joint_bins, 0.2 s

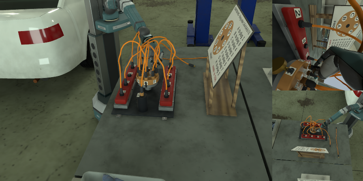R joints 18 67 48 2 -64, 869 -291 998, 39 -70 -60, 88 46 4, 3, tips 14 34 123, 16 57 125, 7 45 63. Torso joints 664. Base. Camera 1785 -1186 1660, -65 52 -55, 66 75 -7

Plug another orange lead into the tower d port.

128 127 129 128 128 0 128 128 128 128 128 128 128 128 128 128 128 128 128
